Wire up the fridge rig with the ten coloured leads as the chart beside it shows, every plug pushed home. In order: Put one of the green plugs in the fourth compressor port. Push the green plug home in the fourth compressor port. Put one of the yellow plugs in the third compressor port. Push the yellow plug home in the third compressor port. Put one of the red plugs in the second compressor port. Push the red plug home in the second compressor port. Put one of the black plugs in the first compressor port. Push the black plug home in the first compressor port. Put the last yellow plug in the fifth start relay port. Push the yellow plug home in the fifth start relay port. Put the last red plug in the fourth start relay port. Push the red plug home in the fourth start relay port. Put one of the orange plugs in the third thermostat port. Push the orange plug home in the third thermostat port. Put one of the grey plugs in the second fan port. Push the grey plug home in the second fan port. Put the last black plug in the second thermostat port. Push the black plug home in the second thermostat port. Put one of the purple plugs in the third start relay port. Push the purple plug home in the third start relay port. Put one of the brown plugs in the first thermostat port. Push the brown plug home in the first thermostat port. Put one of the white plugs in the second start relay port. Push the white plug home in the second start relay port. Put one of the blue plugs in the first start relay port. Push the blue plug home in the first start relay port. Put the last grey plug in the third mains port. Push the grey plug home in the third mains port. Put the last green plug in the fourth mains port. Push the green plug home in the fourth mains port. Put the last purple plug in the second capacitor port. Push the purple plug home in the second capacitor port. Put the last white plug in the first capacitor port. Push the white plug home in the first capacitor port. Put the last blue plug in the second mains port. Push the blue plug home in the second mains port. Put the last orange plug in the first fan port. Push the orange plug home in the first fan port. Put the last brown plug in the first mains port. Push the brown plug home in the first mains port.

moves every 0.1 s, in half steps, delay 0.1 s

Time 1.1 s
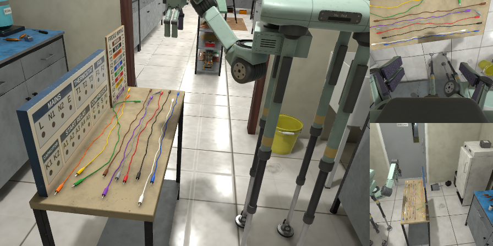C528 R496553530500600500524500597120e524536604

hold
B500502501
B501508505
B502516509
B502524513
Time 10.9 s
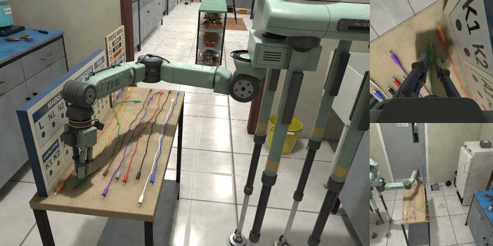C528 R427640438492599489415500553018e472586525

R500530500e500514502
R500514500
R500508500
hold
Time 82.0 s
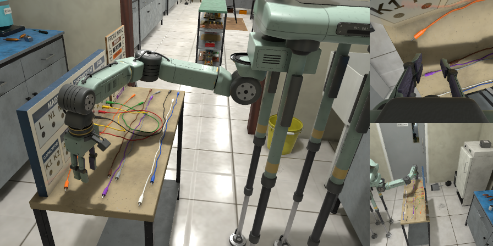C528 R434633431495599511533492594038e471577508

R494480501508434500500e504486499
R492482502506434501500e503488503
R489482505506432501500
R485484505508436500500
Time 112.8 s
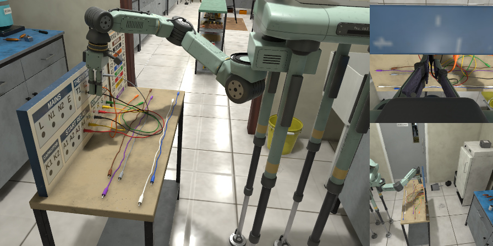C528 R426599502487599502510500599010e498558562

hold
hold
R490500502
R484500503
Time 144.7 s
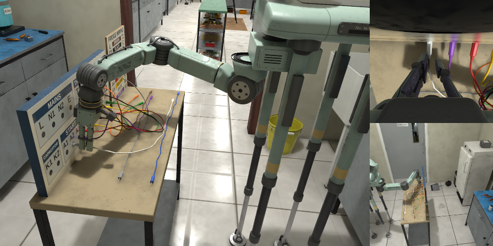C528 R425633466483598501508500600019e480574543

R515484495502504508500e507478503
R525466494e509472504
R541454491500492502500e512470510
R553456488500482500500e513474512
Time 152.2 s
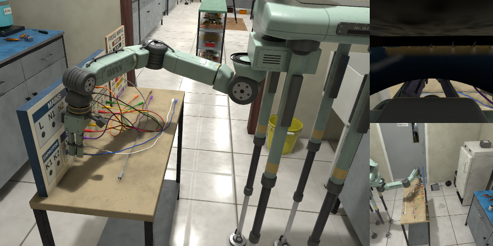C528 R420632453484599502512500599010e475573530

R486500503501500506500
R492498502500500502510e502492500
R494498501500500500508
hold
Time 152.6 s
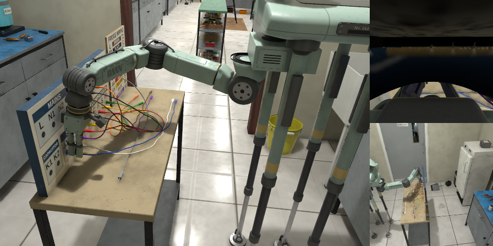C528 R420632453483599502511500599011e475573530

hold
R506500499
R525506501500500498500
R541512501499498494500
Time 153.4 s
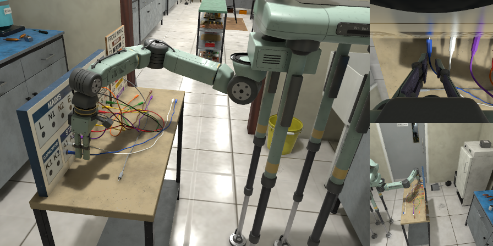C528 R425634454486599501510500599018e476574533

R469500509502500510500e502492500
R456500514501502516500e503490503
R454500516501502514500
R462502514500504510500
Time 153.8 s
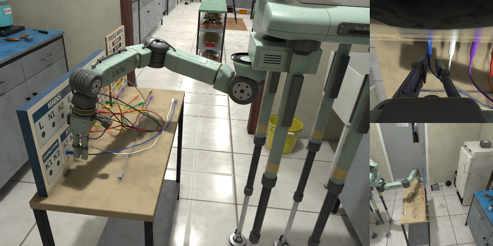C528 R424633454483598502508500600019e476573533

hold
hold
R482502504
R501498496
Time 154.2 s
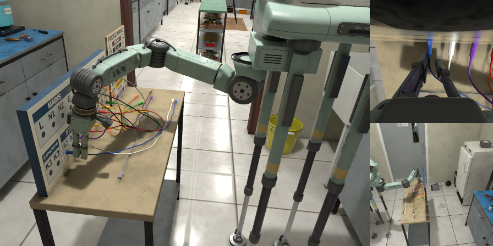C528 R424633454482598501507500600019e476573534

R511488494
R518476496
R522470497e507476503
R522472497500498500500e507478503
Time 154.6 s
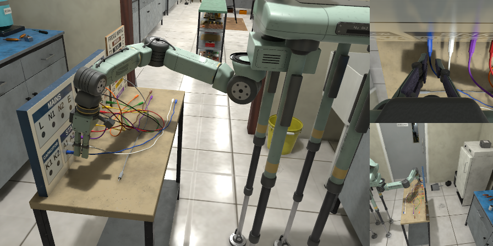C528 R425631454479598502510500599018e477571534

R524474497502484500500e508482507
R526474496502468500500
R525476494502454498500
R527482494501444496500
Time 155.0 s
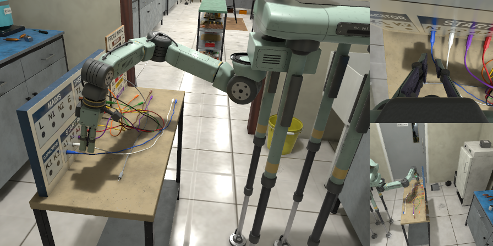C528 R431625453478598500498499600018e479567536

R531488491503438497500e503506516
R533492491503436497500e503506514
R534496488503436495500e501514512
R534502488501434496500e497520507
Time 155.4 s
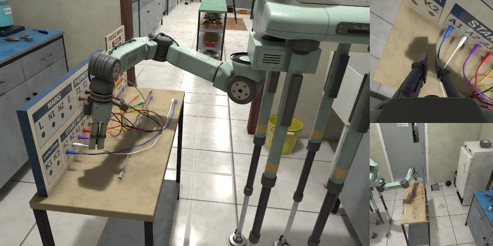C528 R437622451482598493454498589018e480569540

R534504488502434498500e497520505
R534504488502436498500e497518503
R534504488503436497500e496518499
R534504488503438497500e495516495
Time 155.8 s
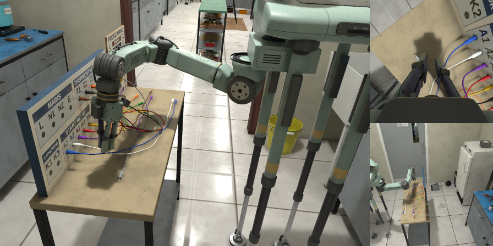C528 R445622448489599487417498556018e479573541

R534504488503444497500e494514493
R535504490502454498500e494514493
R529504492502470498500e497506497
R523502493500486498500
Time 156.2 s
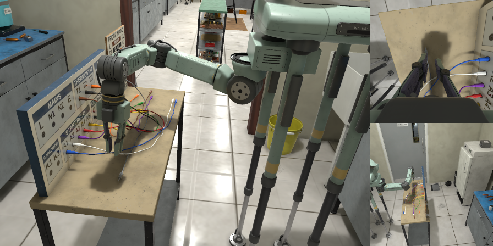C528 R453623445497599486402499517018e478576540

R513500495500494498500
R504500499
hold
hold
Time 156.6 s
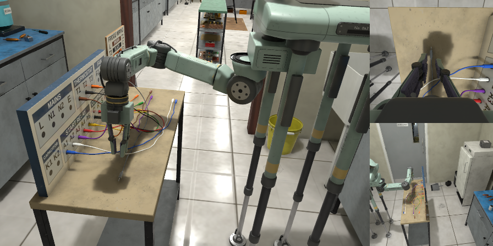C528 R456623444499599486401500510018e478576540

R500520508
R501542514
R501560516500498500500
R501568514500496502500
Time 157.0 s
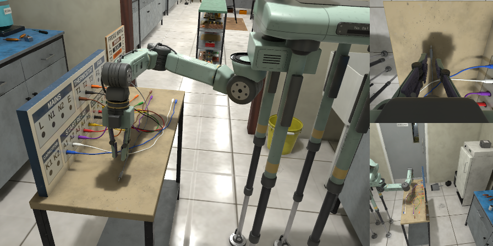C528 R456629446499599486401500510018e478579542

R500564508500496502500e503526514
R500556502
R500540500
R500528500
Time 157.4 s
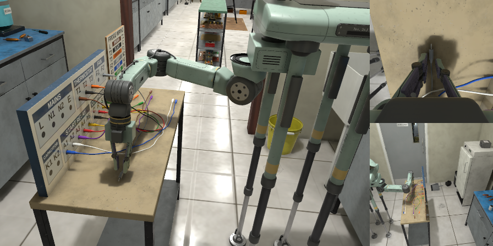C528 R456643448499599486400500508018e478586544

R500516500
R500508500
hold
R500502500500500500482
hold
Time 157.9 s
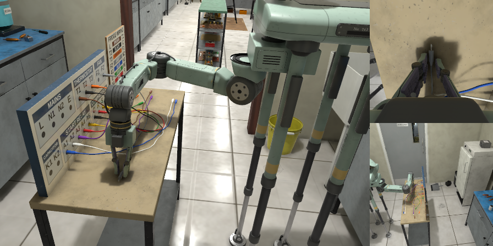C528 R456646448499599486400500508018e478588544

hold
hold
hold
hold
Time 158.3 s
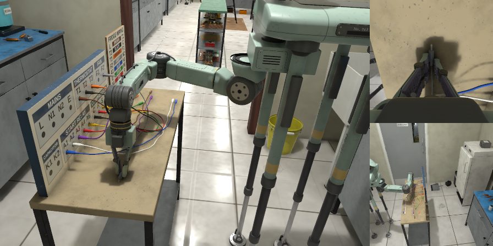C528 R456646448499599486400500508011e478588544

hold
hold
R500480500
R498456500500504500500
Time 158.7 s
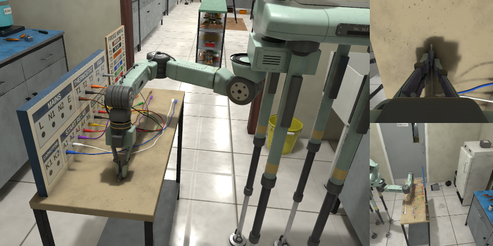C528 R456645448499599486400500508010e478588544

R497438503500518500500e502464498
R492432502500534498500e504454499
R485430505500550500500e505452497
R479430507500562500500e507450496
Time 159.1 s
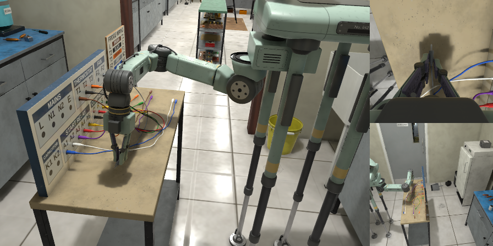C528 R455632448496599487403500526010e479581544

R475430507500566500500e509446494
R470434511500568500500e508450490
R468436511500570500500e510448488
R466436512500570500500e511446485
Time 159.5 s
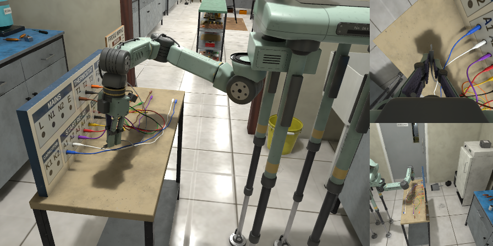C528 R449617451490599490428500570010e481570543

R468434511500568500500e510448481
R466436512500568500500e509452477
R460444513500566500500e509456474
R452452513500566500500e499478469
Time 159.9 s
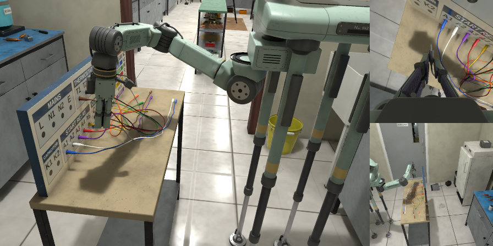C528 R441603453487599496472500596010e483559539

R442476508500556502500e487506468
R438504507500542502500
R444510506500524500500
R456504504500510500500
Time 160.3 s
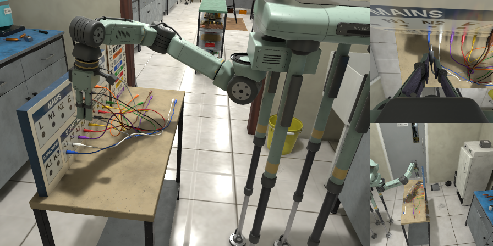C528 R429599456487599501509500600010e481558532

R472500502500502502500
R482500502
R486500501
R488500501
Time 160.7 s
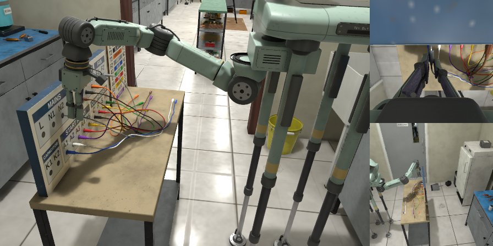C528 R423599456486599502511500599010e479559529

R490500500
R492500500
R494500501
hold
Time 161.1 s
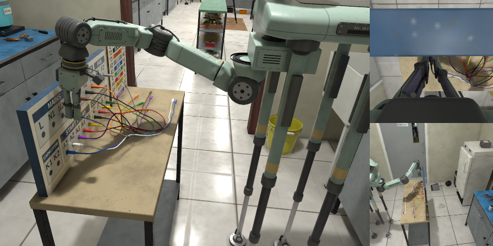C528 R422599456487599502511500599010e479560528

hold
R488500501
R482500502500500502500
R480500504501500506500
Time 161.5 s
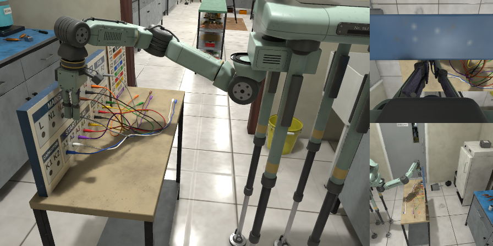C528 R421599456487599502511500599010e479560528

R480502504
R486500503
R492500502498502502510
R494500501498500500509
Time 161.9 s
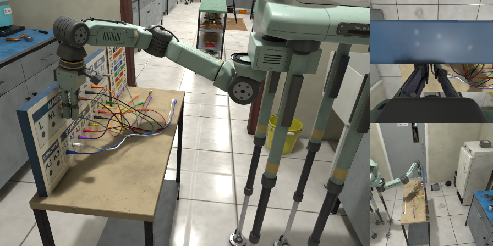C528 R420599456487599502511499599010e478560527

hold
R502500500500500502500
R506502499
R525508501e506494517
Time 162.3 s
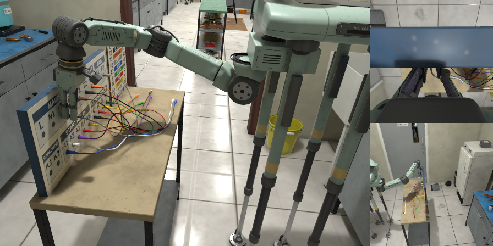C528 R419599457486599502511500599019e478560527

R543512501500498500500e510494528
R536508504
R510502506
R491500506500500500500
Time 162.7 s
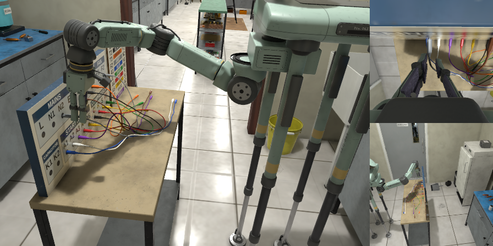C528 R426601457486599502510500599019e480560531

R481500506500500502500
R471502508500500508500
R458502513501502516500
R460502515
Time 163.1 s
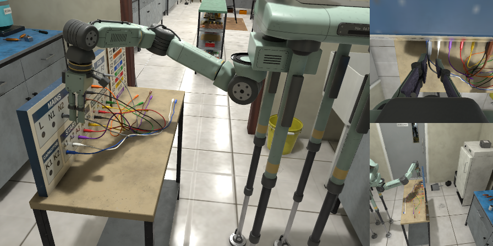C528 R424601457483599501509500600020e480560532

hold
R466500512500506508500
hold
R468500511
R484500503
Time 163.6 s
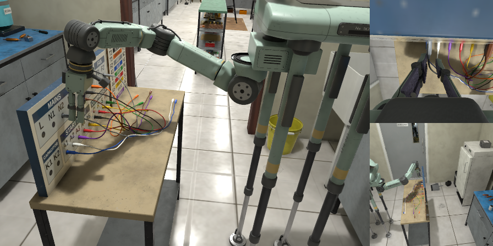C528 R424601457483598502507500600020e480560532

R501496496e507484505
R515482493
R526464496
R543452509498508502500
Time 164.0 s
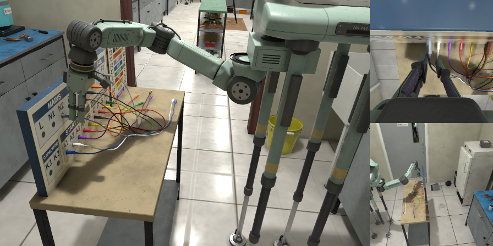C528 R425600457480598502510500599019e481558533

R555450525500516500500
R563464556500524500500e537468555
R563484584500532498500e548476578
R552498605498540498500e552488589
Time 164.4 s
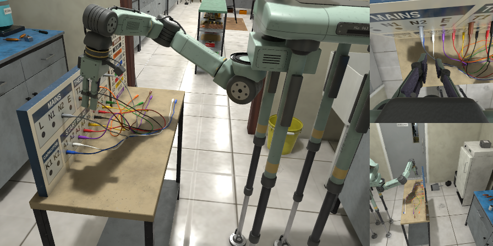C528 R436590462479598504520500598019e486552539

R537502613498546498500e556494586
R527504615497550497500e558496577
R522504618499554496500e560498571
R516502621499556496500e562498566
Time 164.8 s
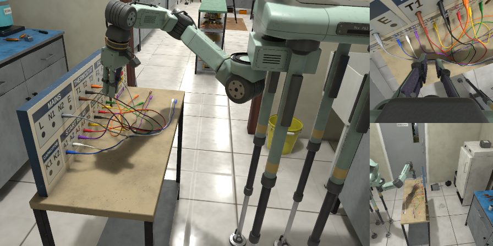C528 R446590486481598509551502586019e499550558

R511500618500554498500e562498558
R512500620498554498500e565500555
R512500620498554498500e564500548
R510500619500552498500e560500542
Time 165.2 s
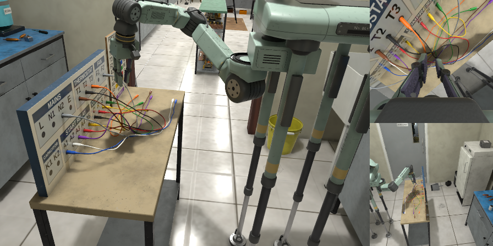C528 R449591512487598514582503558019e514550572

R509502617500552498500e557504537
R510508619500554498500e556506533
R509518617500554498500e552508530
R507532615498554498500e547512527
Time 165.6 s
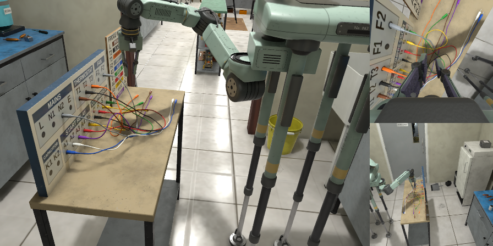C528 R452591537494599516598502521019e527551580

R505546609498552498500e540518526
R503560600500552498500
R503570587500552500500
R500578576500550500500
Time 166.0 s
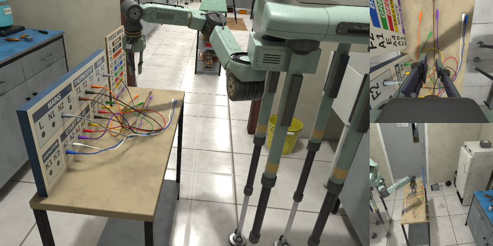C528 R454601561502599515598501481019e536555586

R499574560500544500500e505530513
R498568546500538500500e502524510
R499556533500528500500
R499540525500518500500
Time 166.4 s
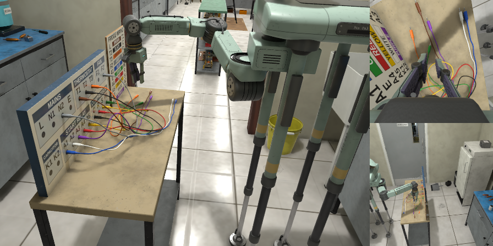C528 R454617575507599512586500449019e538562589

R499526516500510500500
R499512506
hold
hold
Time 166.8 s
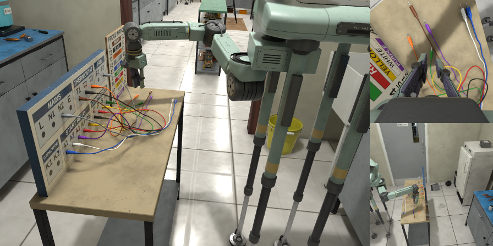C528 R454623579509599511581500441019e537565590

R500500500
R500502500500500500497
R497516495498502502500
R492534490497502503500
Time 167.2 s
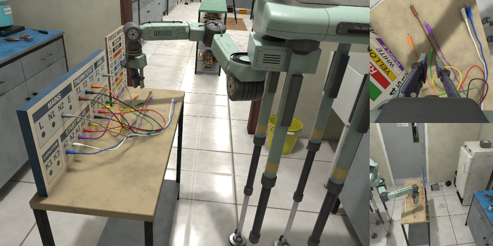C528 R454624579509599511581500441018e537565590

R492552490493504506500
R492566490490506508500e506534511
R496564493491504506500e508534510
R500554498495504503500e506532509
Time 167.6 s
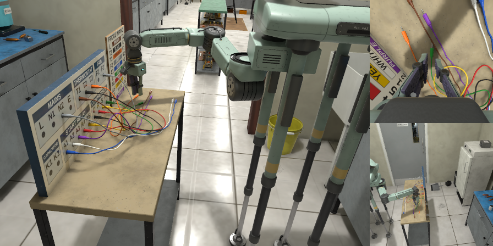C528 R452634577505600506579500439016e538572592

R500542500497502503500
R500528502
R502518502
R500508500
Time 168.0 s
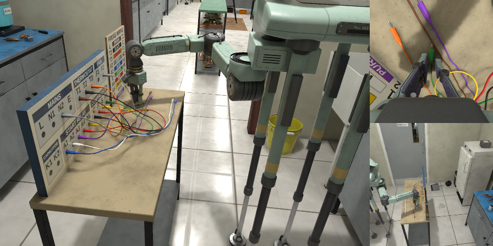C528 R452644577503600503578500438016e539577593

R498504500
R497502503
R497504503
R498508500
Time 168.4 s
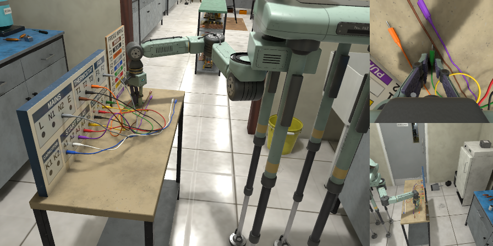C528 R452645577503600504578500438016e539578594

R500508500497500503500
R500504502495500505500
R500502502497500503500
R500502500
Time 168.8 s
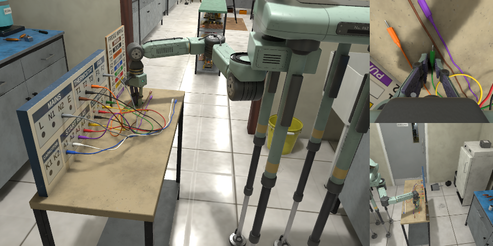C528 R452646577501600502578500438016e540580594

hold
hold
R501500496510500492500
R501496494521500483500
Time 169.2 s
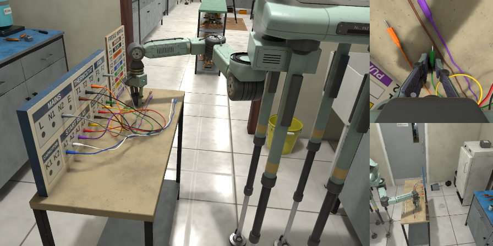C528 R452646577501600501578500438016e540580594

R499498494515500486500
hold
hold
R500502500500500500484
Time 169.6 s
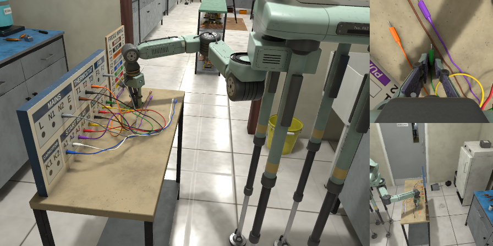C528 R452646576509599511578500437016e534576592

hold
hold
hold
hold
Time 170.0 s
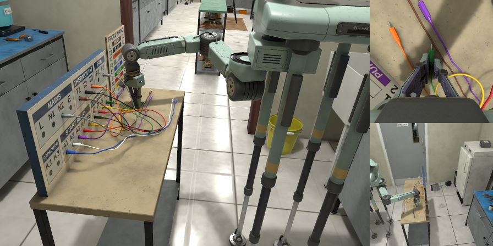C528 R452646576509599511578500437011e534577592

hold
hold
hold
R502480500e503482497
R506458499500498500500
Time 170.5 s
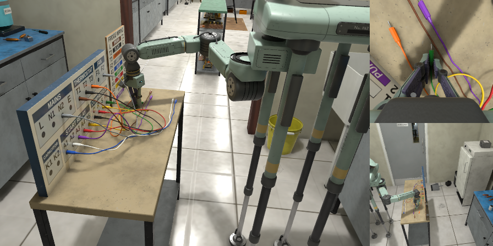C528 R452646576509599511578500437010e534577592

R507434492500490500500
R507418484500480500500
R505402474500468500500e506452489
R506392464500460498500e505446485
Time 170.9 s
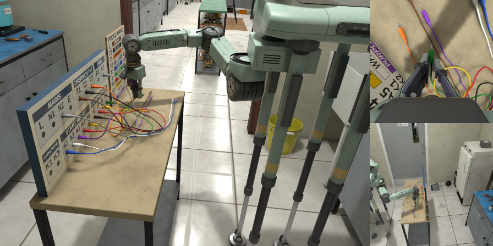C528 R453633574507599512583500444010e536570591

R506388454500454498500e498450482
R505398446500452500500e496458482
R500406433500448500500e487462480
R499414420500446498500e476466476
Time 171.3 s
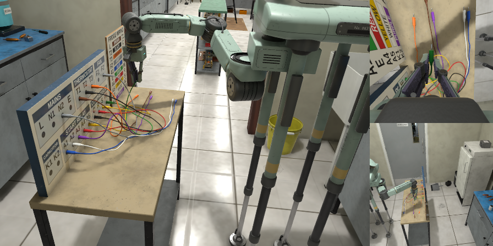C528 R454609565503599514597501474010e536559587

R496432407500446498500e468472474
R494450397500448500500e459480472
R492468389500446500500e451488472
R491480385500446500500e444492469
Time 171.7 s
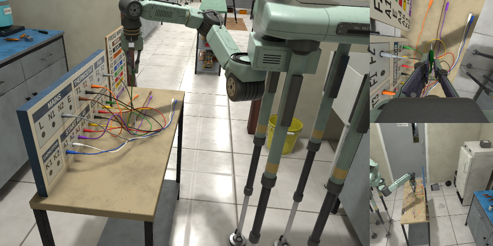C528 R453593545498599514599500515010e530552582

R490490381498446498500e439496464
R490498379498446498500e436500459
R488502380498446500500e435502455
R488502380498446500500e432504449
